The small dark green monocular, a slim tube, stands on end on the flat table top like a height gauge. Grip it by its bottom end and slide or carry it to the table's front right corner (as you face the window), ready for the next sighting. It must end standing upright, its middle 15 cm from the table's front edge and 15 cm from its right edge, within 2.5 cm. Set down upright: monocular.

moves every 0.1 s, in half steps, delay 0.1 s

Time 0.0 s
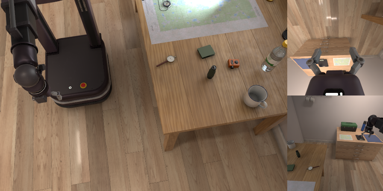C566 R402717345500600500599500516070e395668369

hold
R515500505503504497500
R539500516506512494500
R566498524509520490500
R585498532514526485500
R595496536515530482500
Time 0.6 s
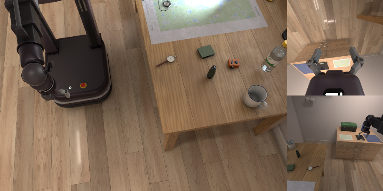C566 R415717350508600506600492502070e403668370

R597494536516530484500
R597492536517530483500
R597490536517530481500
R597488536515530482500
R597486536515530482500
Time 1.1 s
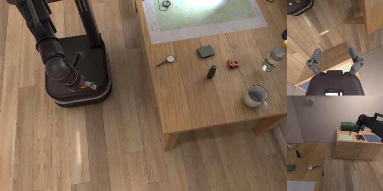C566 R439715359524596515595480475070e415668373

R597486536517530481500
R597484536517530481500
R597482536515532482500
R597482536515532482500
R599480535517530481500
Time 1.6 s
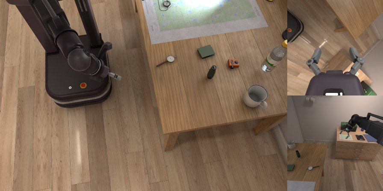C566 R468711370545587519577472443070e432668381

R599478535517530481500
R597478536515530482500
R597478536515530482500
R597476534515530482500
R597476534515532482500
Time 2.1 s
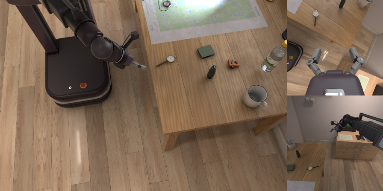C566 R492706379561577516556471423070e444668389

R597474534515532482500
R599474533514530480500
R599474533514530480500
R597476534515530482500
R597474534517532481500
